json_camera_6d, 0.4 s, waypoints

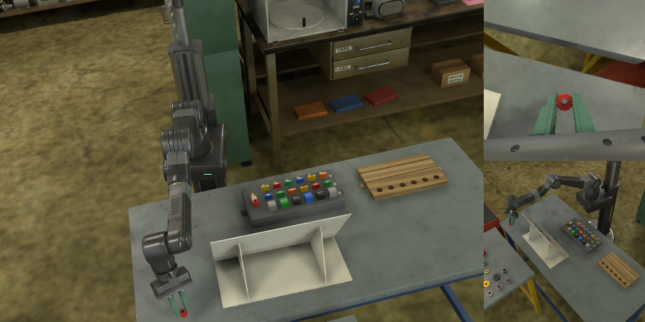R -178 444 1575, 28 90 34, -85 40 -35, 20. Base. Camera 1406, -9 -76 -64
{"arm": {"position": [-0.178, 0.444, 1.575], "rotation": [0.451, 0.187, -0.873, -0.847, 0.398, -0.353], "gripper": 0.020}, "base": [0.000, 0.000, 0.000]}

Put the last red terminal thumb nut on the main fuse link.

{"arm": {"position": [-0.173, 0.361, 1.598], "rotation": [0.561, 0.126, -0.818, -0.761, 0.467, -0.450], "gripper": 0.000}, "base": [0.000, 0.000, 0.000]}
